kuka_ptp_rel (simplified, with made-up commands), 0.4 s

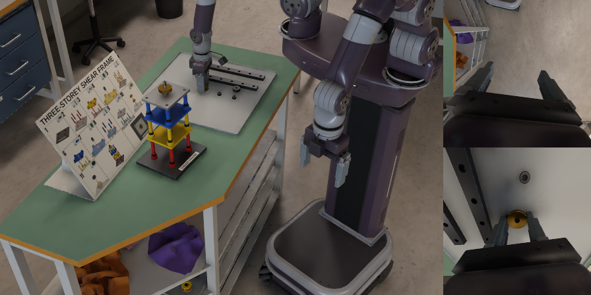R joints 80 60 38 69 1 13 -20, 131 -569 800, 0 0 -100, 87 49 0, 41. L joints 4 28 14 100 0 38 -4, 462 213 1075, 0 0 -100, 0 100 0, 94. Torso joints 833. Base. Camera 1354 778 2031, -53 -55 -65, -70 71 -2

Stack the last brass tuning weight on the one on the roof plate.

R: PTP_REL {A1 -2.83, A2 -9.37, A3 1.72, A4 7.42, A5 -0.23, A6 0.17, A7 3.05}
R: GRIP(31.0)
L: PTP_REL {A1 0.17, A2 0.10, A3 0.00, A4 -0.09, A5 0.09, A6 0.01, A7 -0.24}
